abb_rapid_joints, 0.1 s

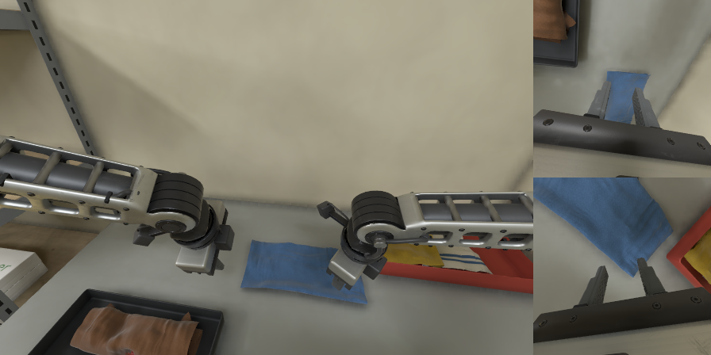R joints 85 53 -100 122 -116 79 33, 410 -201 96, 26 -7 -96, 62 -75 22, 47. L joints 109 27 -118 115 73 -57 -9, 444 53 145, 37 -14 -92, 89 -21 40, 35. Torso joints 417. Base. Head -6 32. Camera 129 -9 513, 85 -9 -52, -10 -100 0
T_ROB_R: MoveAbsJ [85.2,52.7,-100.1,122.4,-115.7,79.1,32.9], vmax, fine, tool0;
T_ROB_R: g_MoveTo 46.9;
T_ROB_L: MoveAbsJ [108.6,27.0,-117.5,115.1,73.2,-57.4,-9.4], vmax, fine, tool0;
T_ROB_L: g_MoveTo 34.6;
Set_torso [417.2];
Set_base [0.0,0.0,0.0];
Set_head [-5.7,31.6];

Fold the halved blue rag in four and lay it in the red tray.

T_ROB_R: MoveAbsJ [86.5,49.7,-99.8,117.7,-111.1,78.9,39.1], vmax, fine, tool0;
T_ROB_R: g_MoveTo 50.9;
T_ROB_L: MoveAbsJ [110.2,31.7,-116.9,115.4,77.6,-56.6,-15.1], vmax, fine, tool0;
T_ROB_L: g_MoveTo 38.6;
Set_torso [415.0];
